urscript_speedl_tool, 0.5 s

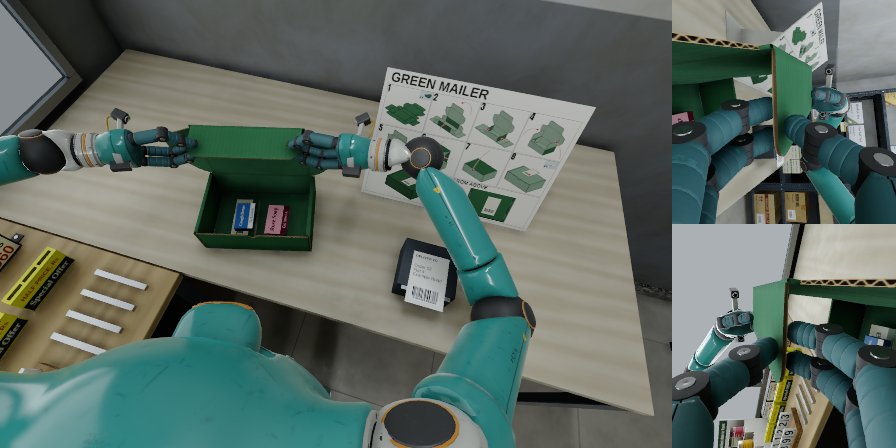R -69 474 417, -94 21 27, 26 95 19, 4, tips 0 -12 146, 12 10 146, -12 7 147. L -274 471 419, 95 20 25, 24 -95 -19, 2, tips 0 8 142, 12 -12 146, -12 -9 145. Base. Camera 706, 1 88 47, 100 -1 0

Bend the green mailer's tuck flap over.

speedl(in_tool([0.024, 0.005, -0.092, -0.01, -0.03, 0.39]), a=5) # right
rq_move(183) # right
set_thumb([0.000, -0.033, 0.000]) # right
set_index([0.000, 0.019, 0.000]) # right
set_middle([0.000, 0.022, 0.000]) # right
speedl(in_tool([0.023, -0.004, -0.091, 0.01, -0.03, -0.39]), a=5) # left
rq_move(195) # left
set_thumb([0.000, 0.025, 0.005]) # left
set_index([0.000, -0.017, 0.003]) # left
set_middle([0.000, -0.020, 0.002]) # left
set_base([0.000, 0.000, 0.000])
